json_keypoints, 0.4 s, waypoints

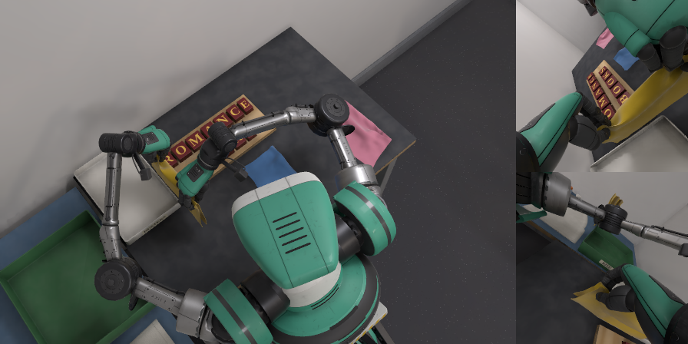R 430 94 158, -1 9 -100, 0 100 9, 0, tips 16 50 123, 23 64 124, 6 59 126, -10 43 56, -22 42 51. L 608 97 155, 15 7 -99, 2 100 7, 0, tips 14 -34 124, 24 -46 124, 5 -46 124, -10 -43 56, -22 -41 51. Base. Camera -156 285 1520, 36 -25 -90, -62 -78 -4
{"right": {"points": [431.9, 82.9, 277.2, 430.4, 84.0, 156.8, 430.4, 103.9, 158.6], "thumb": [16.4, 49.5, 123.3], "index": [22.7, 63.8, 124.1], "middle": [6.2, 59.2, 125.7], "ring": [-10.0, 42.8, 56.0], "little": [-21.8, 41.6, 51.1]}, "left": {"points": [589.1, 88.5, 273.7, 607.7, 106.6, 156.1, 607.4, 86.6, 154.7], "thumb": [14.5, -33.6, 123.6], "index": [23.8, -45.7, 124.2], "middle": [4.6, -45.7, 124.4], "ring": [-10.1, -43.3, 55.6], "little": [-21.8, -41.5, 51.2]}, "base": [0.0, 0.0, 0.000]}

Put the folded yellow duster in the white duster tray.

{"right": {"points": [533.9, 188.7, 271.9, 531.3, 204.0, 152.5, 531.1, 223.5, 156.6], "thumb": [16.7, 65.7, 115.8], "index": [22.2, 58.9, 122.2], "middle": [5.6, 47.6, 120.5], "ring": [-10.1, 43.1, 55.8], "little": [-21.5, 41.6, 51.1]}, "left": {"points": [673.3, 207.0, 267.4, 705.8, 229.7, 153.7, 705.8, 209.9, 151.5], "thumb": [16.6, -51.9, 117.4], "index": [20.4, -37.6, 120.9], "middle": [4.9, -37.5, 119.6], "ring": [-10.2, -43.7, 55.3], "little": [-21.3, -41.4, 51.9]}, "base": [0.1, 0.0, 0.000]}
